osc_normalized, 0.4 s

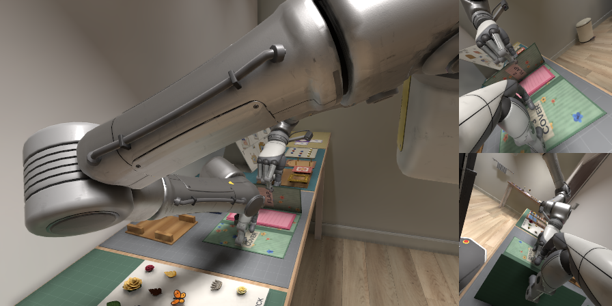R 453 -190 86, -5 19 -98, -6 98 19, 12, tips 16 31 122, 18 70 124, 7 48 77, -11 44 68. L 456 -46 5, 1 -2 -100, -19 98 -2, 24, tips 15 -23 122, 17 -79 124, 7 -47 80, -11 -43 71. Camera 97 541 426, 55 -79 -27, -83 -56 -4

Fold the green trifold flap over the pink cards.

[-0.035, 0.233, -0.161, 0.103, 0.078, -0.406, 0.76, 0.000, 0.000, 0.000, 0.000, 0.000, 0.000, 0.000, -0.008, 0.006, 0.000, -0.003, 0.010, 0.000, 0.000, 0.000, 0.000, 0.000, 0.000, 0.53, 0.000, 0.000, 0.000, 0.000, 0.000, 0.000, 0.000, 0.000, 0.000, 0.000, 0.000, 0.000]
